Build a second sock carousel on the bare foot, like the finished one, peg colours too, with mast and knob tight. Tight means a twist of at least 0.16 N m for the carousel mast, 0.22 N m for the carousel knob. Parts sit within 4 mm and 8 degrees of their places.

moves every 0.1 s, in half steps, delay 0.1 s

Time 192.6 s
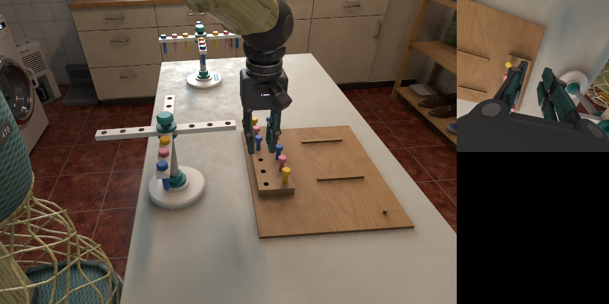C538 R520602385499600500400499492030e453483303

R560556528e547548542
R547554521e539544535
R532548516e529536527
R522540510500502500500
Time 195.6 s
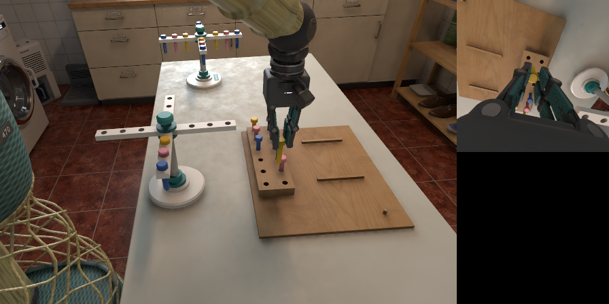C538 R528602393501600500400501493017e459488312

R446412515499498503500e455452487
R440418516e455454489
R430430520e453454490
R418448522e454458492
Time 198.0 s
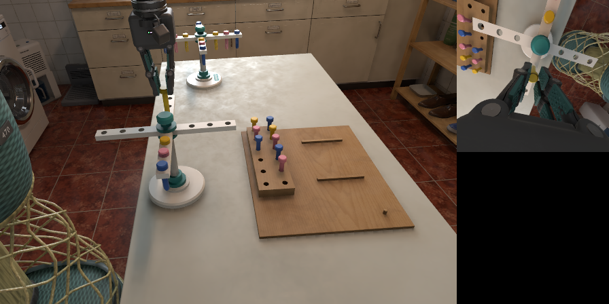C538 R466581410500600500401500490017e428459315

R498524501e513508506
R500528500
R500532500
R500534500
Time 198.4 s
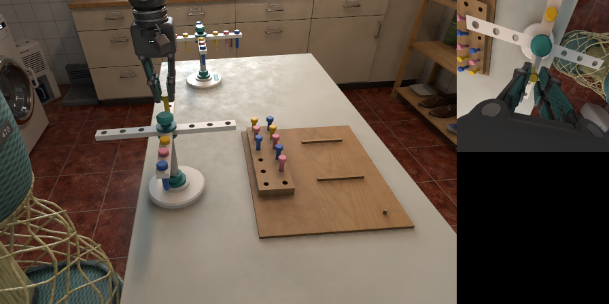C538 R466586410501600500401501490017e431460317

R500534500
R500532500
R500532500e516510512
R498532501
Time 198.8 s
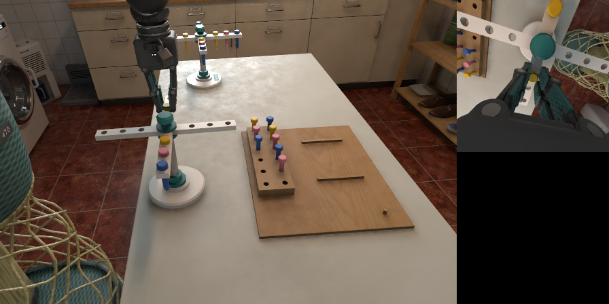C538 R466592410500600500401500490017e432461320

R500528500
R500516500
hold
R500506500
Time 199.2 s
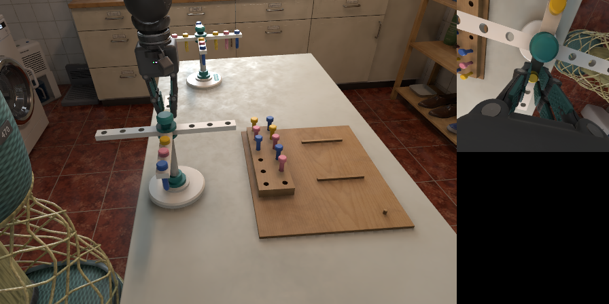C538 R465595410501600500401501490017e434462321

R500502500500500500513
R500500500
hold
hold
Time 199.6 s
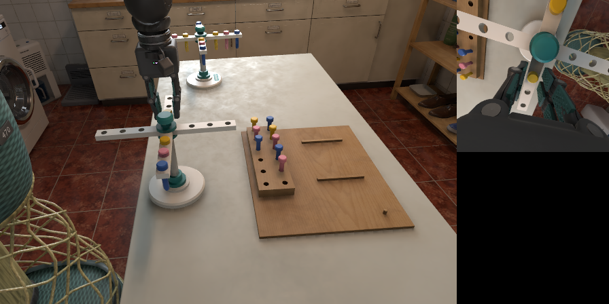C538 R466595410500600500401500490030e434462321

hold
hold
R498482501
R500462500e490494478
R500448500e488494472
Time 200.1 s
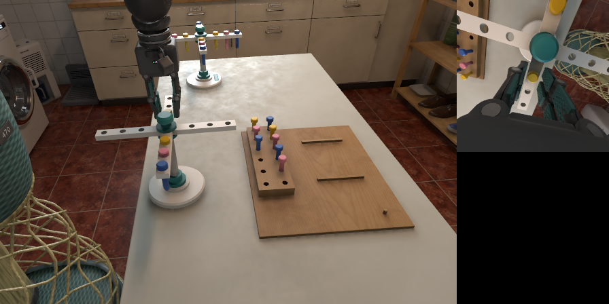C538 R466592410501600500401501490030e432461319

R506450503
R524468514
R542490524
R562514531498502501500e541528531
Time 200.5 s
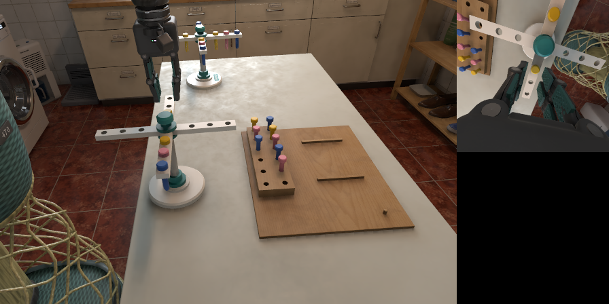C538 R468584411501600500401501490030e431460317

R575532537e555540542
R581544541e556544548
R580546542502502499500e552544550
R579548540e553548552
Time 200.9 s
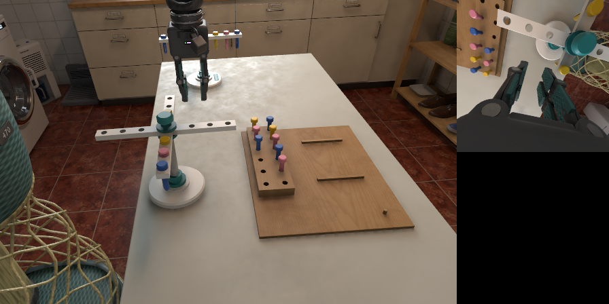C538 R483590419500600499400500491030e442468326

R579550540e552552550
R579554540499502498500e550554550
R576554539e548558551
R569554536
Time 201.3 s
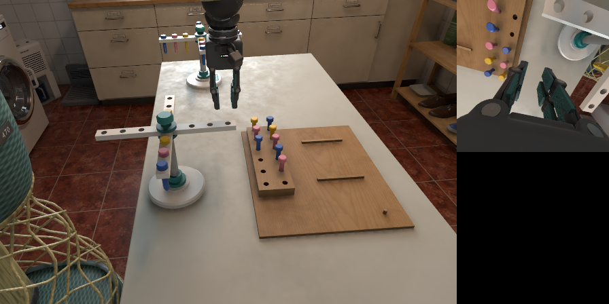C538 R503602428499600499400499492030e456483339

R563554533502502499500
R555550526
R543546521e527544526
R530538515e520534518
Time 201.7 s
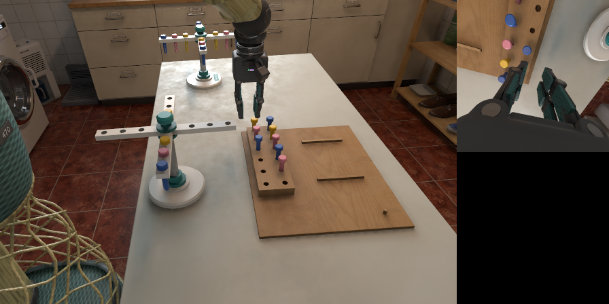C538 R515612434499600499400499493030e462492346

R518530511e513524514
R510520506501500497500e507514508
R504512502
R500506500
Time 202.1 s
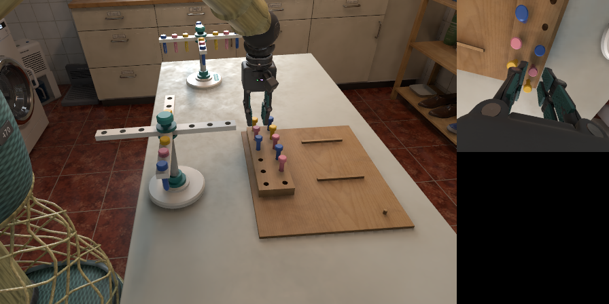C538 R520619437500600500400500493030e466499350

hold
hold
R500500500
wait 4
R500500500
hold
hold
R499510498
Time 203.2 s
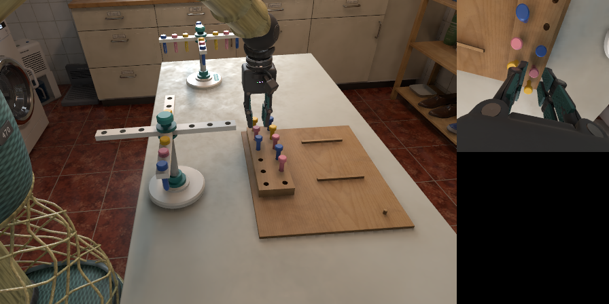C538 R520620437500600500400500493030e466499350

R496520498
R496526498
R498522501
R498514501
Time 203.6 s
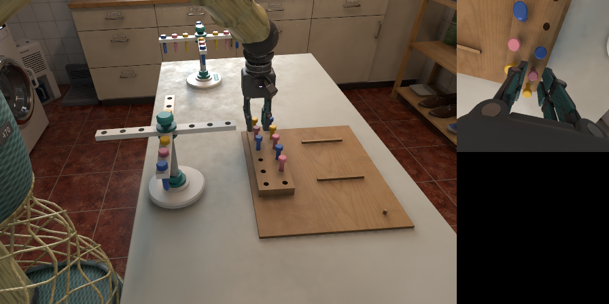C538 R519624436500600500400500493030e467501351

hold
hold
R500498500500500500470
hold
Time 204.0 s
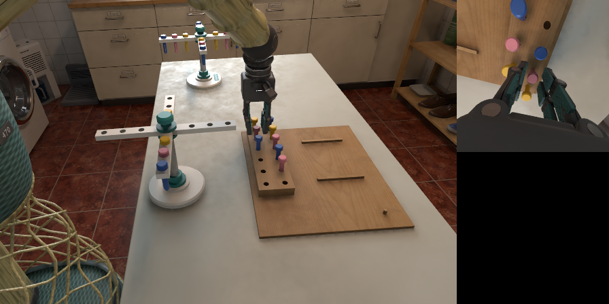C538 R519625437500600500400500493030e467501351

R500500500
hold
hold
hold
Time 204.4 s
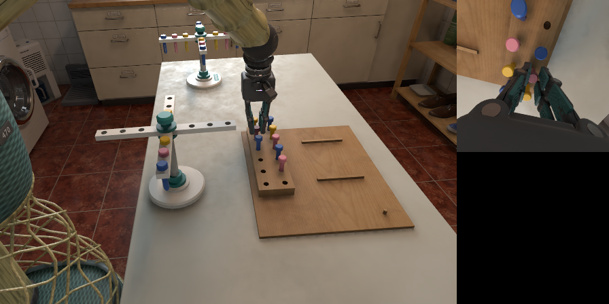C538 R519625437500600500400500493017e467501351

R500482500e498494492
R498462501e493484488
R492444498e486472485
R483438494e480464482
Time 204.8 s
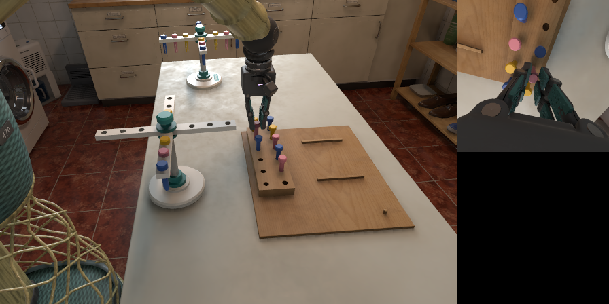C538 R518618436500600500400500493017e465497349

R462434487e471450473
R442432483500498500500e462440467
R428432479e456436463
R421434476e453438463
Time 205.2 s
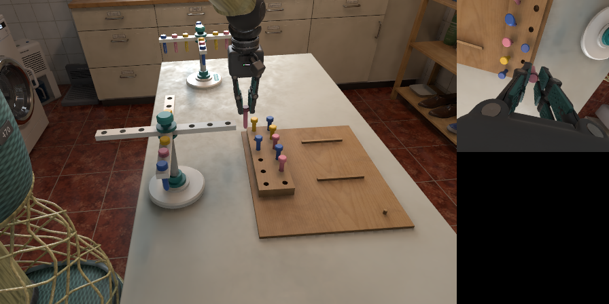C538 R507604433501600500400501492017e457484342

R420438475499498503500e452442461
R421438476e449444460
R419438476499498503500e449448460
R419440476e448450458
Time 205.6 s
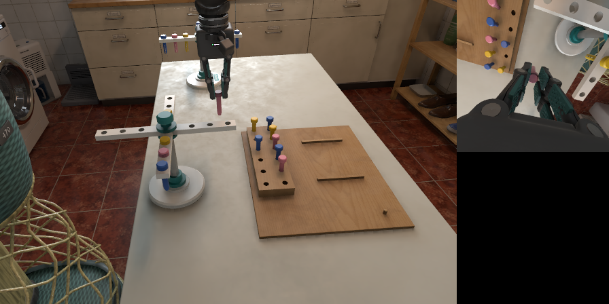C538 R492592428501600500400501491017e448474335

R421442476e449454460
R427448478498498501500e453462463
R433460481
R442472483
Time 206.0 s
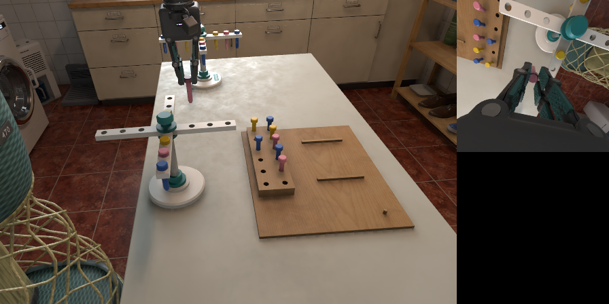C538 R475580423501600500401501490017e437464327

R453486486
R463498489e486492485
R477506492e498500489
R489510497e501500497
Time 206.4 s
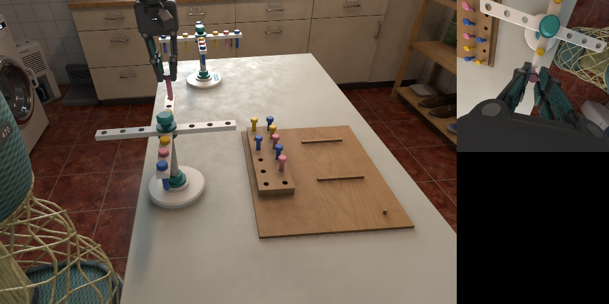C538 R466578420501600500401500490017e430459323

R493512500
R496510500
R498506501
R500504500
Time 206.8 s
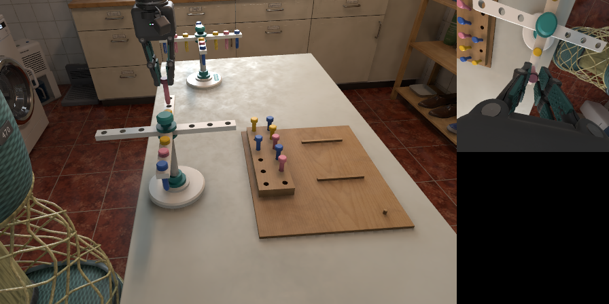C538 R464580420500600499401500490017e430459323

hold
hold
hold
R500504500
R501510502
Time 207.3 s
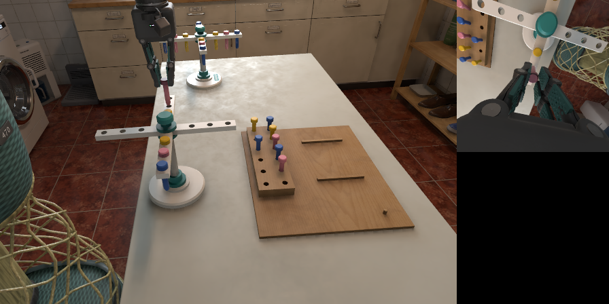C538 R464581420500600500401500490017e430460323

R501518502
R498524501
R498528501
R500532500e516510507
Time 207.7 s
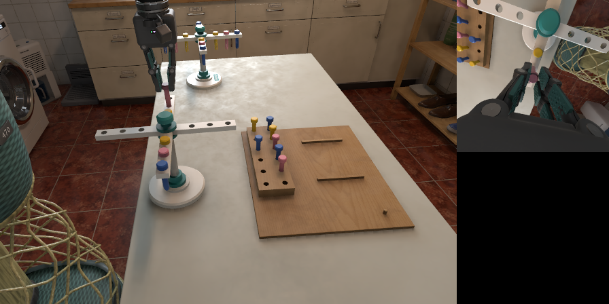C538 R464584420500600499401500490017e431460325

R500536500e518514508
R500538500e513510514
R500538500e500498528
R498536501e487490538
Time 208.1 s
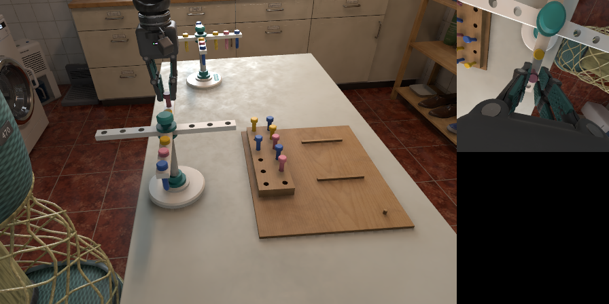C538 R464590420500600500400500490017e433462327

R500534500e491494533
R500530500e502502520
R500520500e505504509
Re504502502
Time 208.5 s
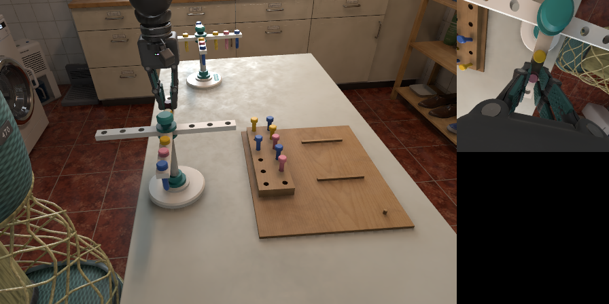C538 R464595420500600499400500490017e432461333

R500504500
R500500500501500502513
hold
hold
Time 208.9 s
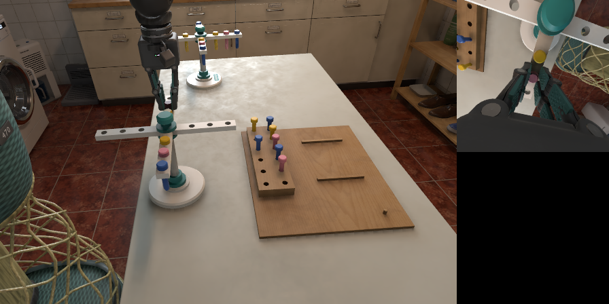C538 R464595420500600500400500490023e432461333

hold
hold
hold
R502480499
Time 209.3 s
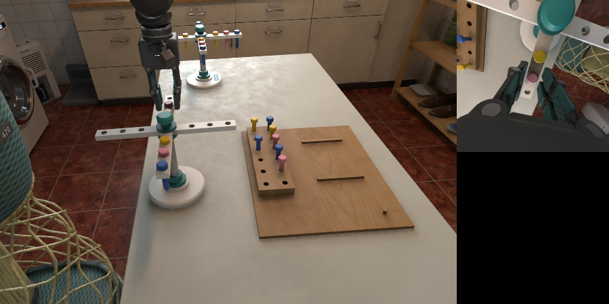C538 R464595420500600500400500490030e432461333

R507462500
R527460503
R551472505e516510491
R579496509e536526502
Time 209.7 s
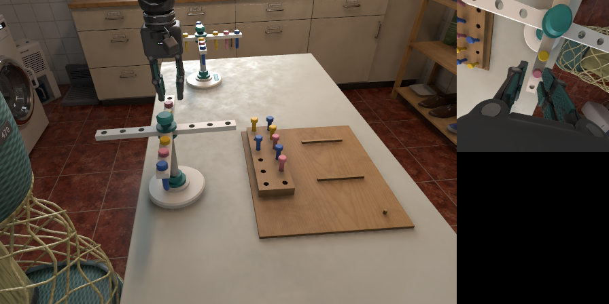C538 R470588420500600500401500490030e432461330

R597520511500502500500e552540514
R601538511e559548521
R597548511499502498500e559550526
R594556510e557554530
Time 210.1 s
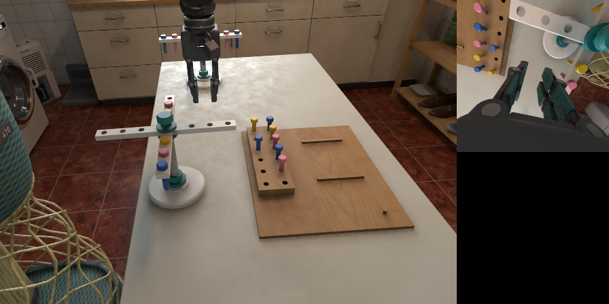C538 R489593422499600500400499491030e441468332

R591560509501502497500e557556530
R584560509e552556525
R577560509501502497500e547556526
R565558508
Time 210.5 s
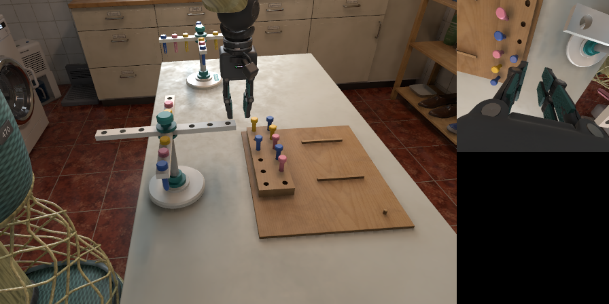C538 R510608424499600500400499493030e457484339

R552554507
R537544504
R524534502
R513524502e514520504
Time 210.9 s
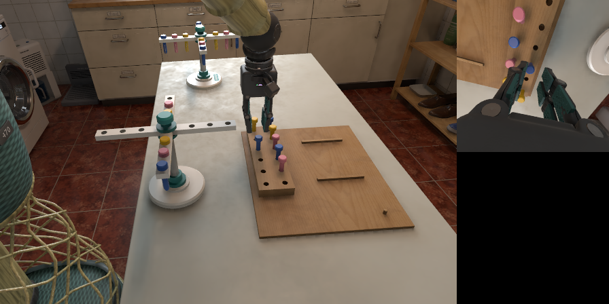C538 R519617425500600500400500493030e462491343

R506514503e510514501
R503508501500500500500
R500504500
hold
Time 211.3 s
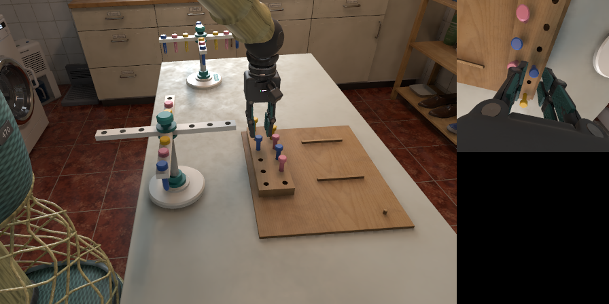C538 R520620425500600500400500493030e464494344

hold
hold
R497508499
R495518499
R496522500
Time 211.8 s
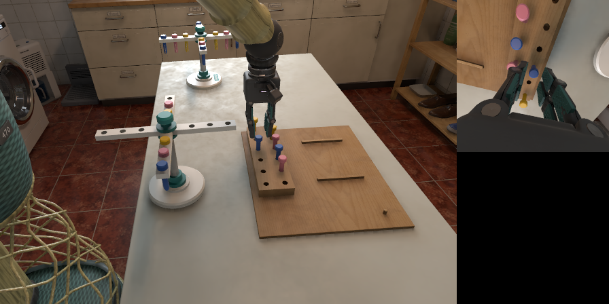C538 R520621425500600500400500493030e464494344

R498520501
R500512500
hold
hold
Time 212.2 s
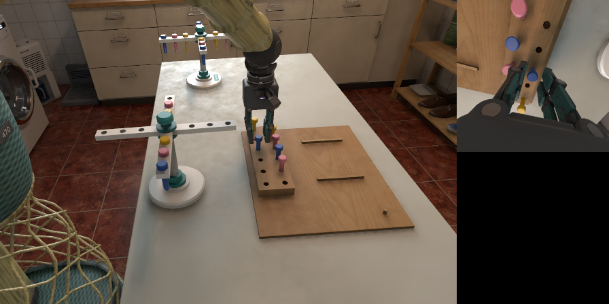C538 R520625425500600500400500493030e465496345

R500500500500500500470
hold
hold
hold
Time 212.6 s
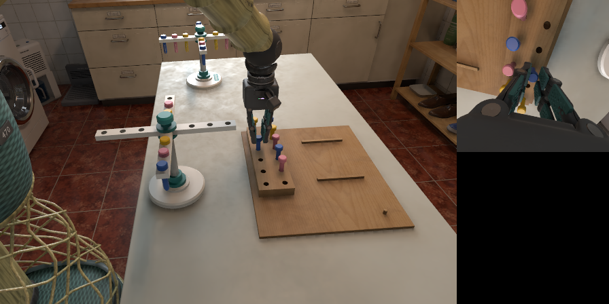C538 R520625425500600500400500493017e465496345

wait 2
R498482501
R498462501e490482487
R493444500e485474483
R482438501e477466484
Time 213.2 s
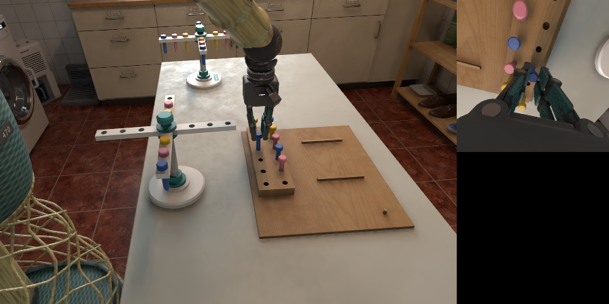C538 R520619425500600500400500493017e463492343

R461436504e466454485
R439432506e459446485
R425432507500498500500e453442486
R420436505e452444484
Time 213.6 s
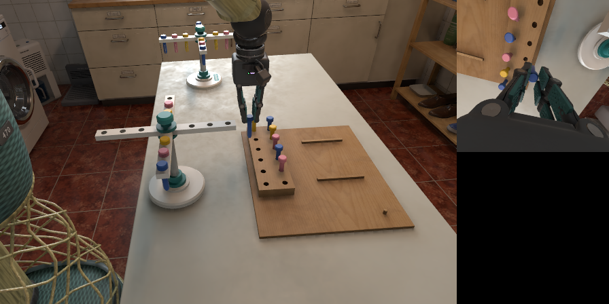C538 R512607426501600500400501493017e457484340

R418438506499498503500e452446484
R416438507499498503500e450448485
R416438507e449452484
R419440508e449456484
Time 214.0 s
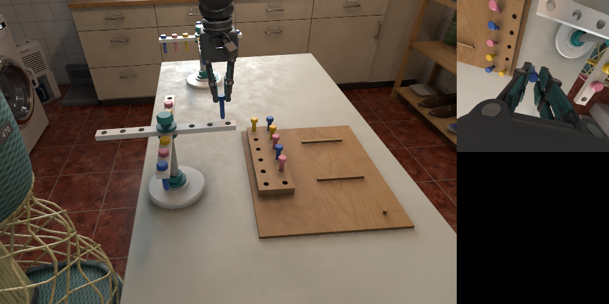C538 R492591427501600500400501491017e442469336

R421444507501498502500e450460485
R425450507e453464486
R431460505e461470488
R439472506e468476493
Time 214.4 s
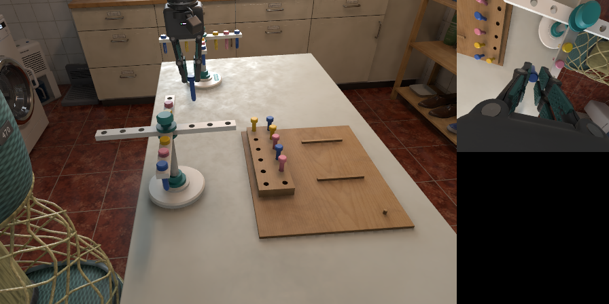C538 R477581429501600500400501490017e433462334

R452486505e477484497
R463496503e484492500
R476506502e493498504
R487512501e499500505
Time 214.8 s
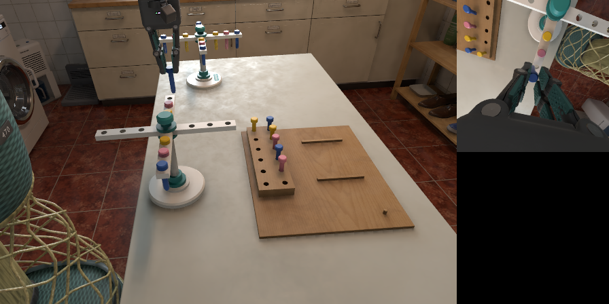C538 R465577430500600500400500490017e427457333

R494512501e503502505
R497510502
R498506501
hold
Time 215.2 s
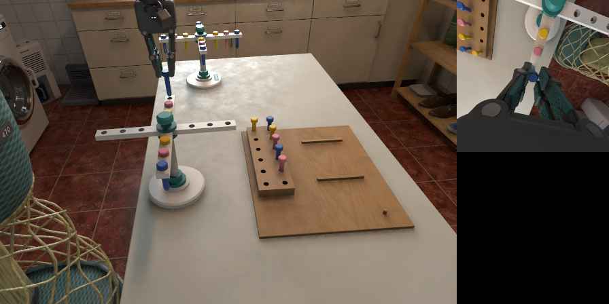C538 R463579430500600500400500490017e427458334

hold
R500506500
R498512501
R498518501
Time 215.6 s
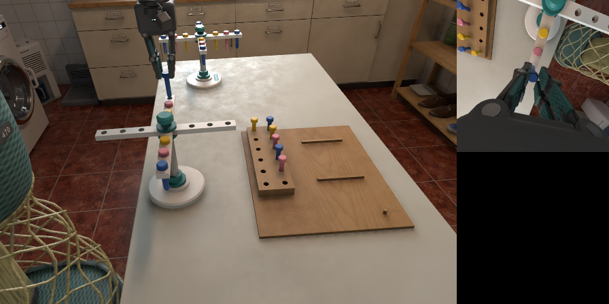C538 R463581430500600500400500490017e428458335

R500522500
R500528500
R500532500500498500500e514510513
R500534500e516512512
